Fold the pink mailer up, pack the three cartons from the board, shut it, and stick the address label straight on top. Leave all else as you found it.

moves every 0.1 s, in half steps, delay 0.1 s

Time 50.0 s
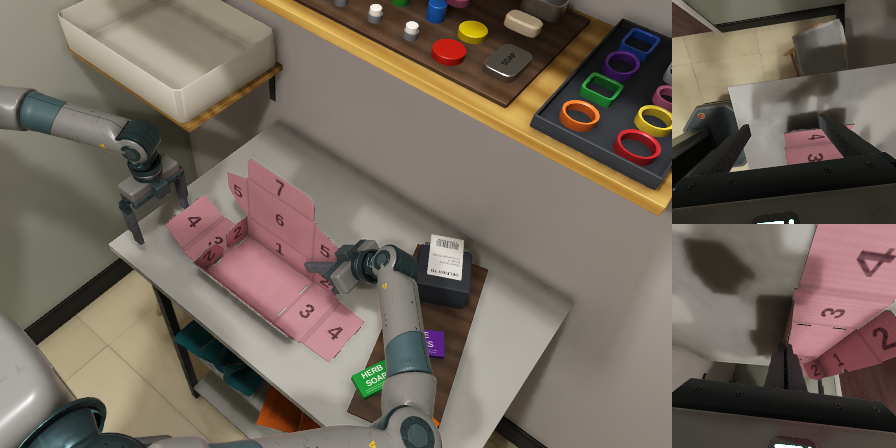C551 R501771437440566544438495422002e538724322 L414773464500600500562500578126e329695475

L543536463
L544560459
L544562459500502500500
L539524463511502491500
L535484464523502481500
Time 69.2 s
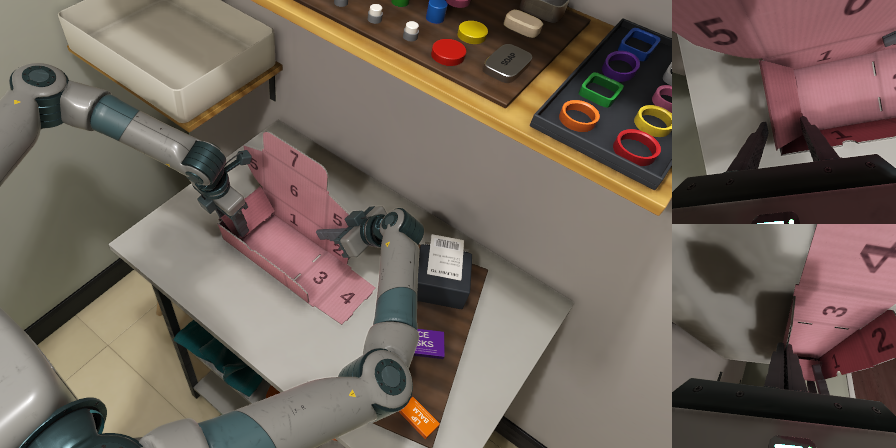C551 R507771460442567546437498423002e528723346 L455774468510598517575504433060e368688475

R496508499 L492498513475490519500
L489498509485474510512
L487498504496460503500
L486500500500454502511
L488500496500452500500
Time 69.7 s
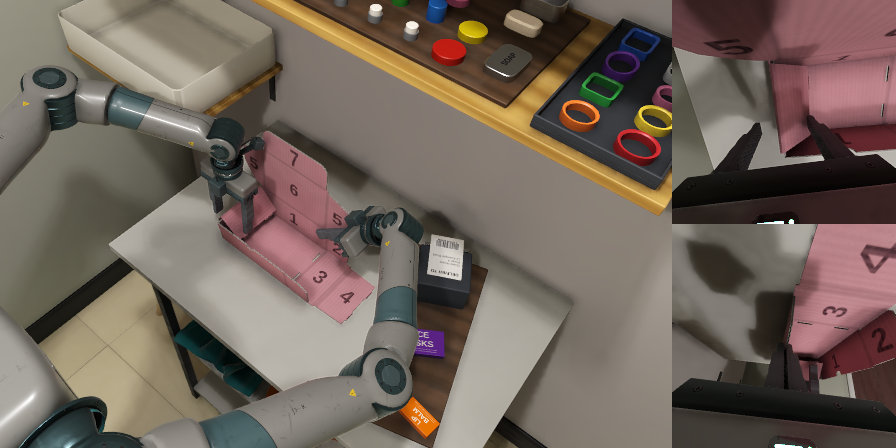C551 R507771460442567546437498423002e528723346 L454774470497600501582503443084e372688474

L489500494500450500509
L491500493500450500500
L493500489502450500507e506500499
L498500486500452500500e506496499
L502500484500452500504
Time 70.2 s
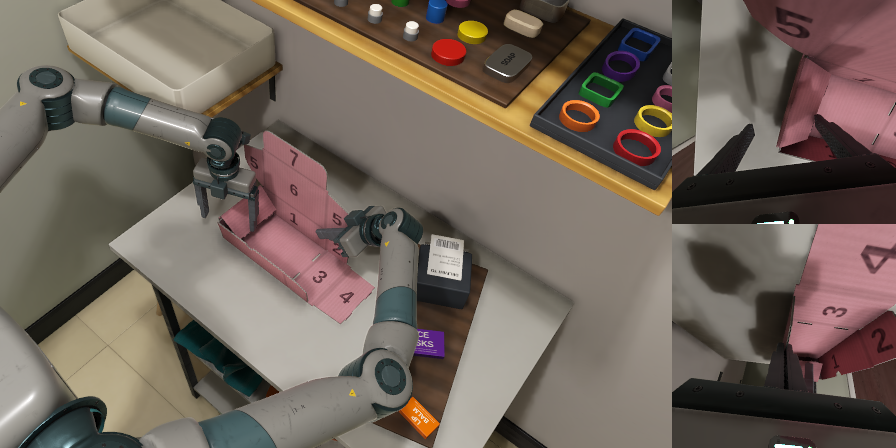C551 R507771461442567546437499423002e528723346 L452774469497600500597503476112e370689475

L506500485500452500500
L510498485500452500500
L514498486500452500500
L516500486500452500500
R496508498500496500500 L520500488500464500500
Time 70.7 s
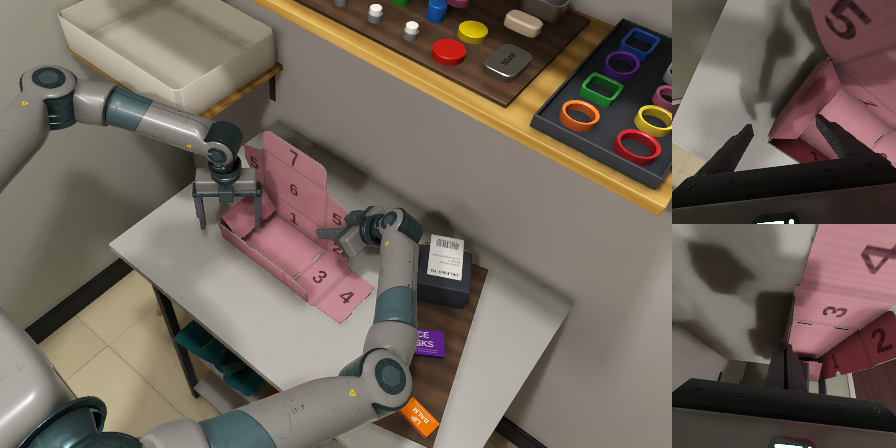C551 R507771461442567546437499423002e528723346 L453774466497600499599503512116e372688474

R496508498500494500500 L521500493500486500482
R496508498500492500500 L518500500500504500500
L511500507500514500482
L506498513500514500500
L507500511500512500500
